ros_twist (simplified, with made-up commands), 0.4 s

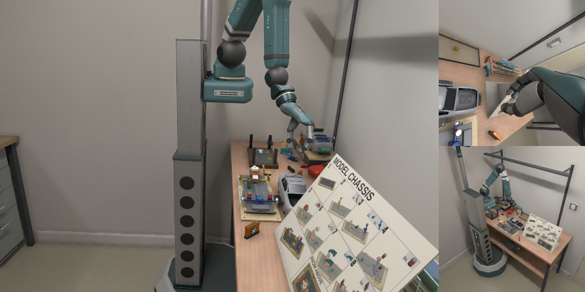R 282 -344 247, -12 -17 -98, 74 -68 3, 22, tips 15 28 125, 21 64 126, 4 66 126. Base. Camera 79 -1238 539, -4 95 -32, 100 6 3

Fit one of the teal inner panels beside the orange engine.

twist: {linear: {x: 0.228, y: 0.142, z: 0.074}, angular: {x: -0.06, y: 0.02, z: 0.71}}
gripper: {position: 0.013}
thumb: {thumb_x: 0.000, thumb_y: 0.001, thumb_z: 0.000}
index: {index_x: 0.002, index_y: -0.001, index_z: -0.001}
middle: {middle_x: 0.000, middle_y: -0.001, middle_z: -0.001}
cmd_vel: {linear: {x: 0.000, y: 0.000}, angular: {z: 0.000}}
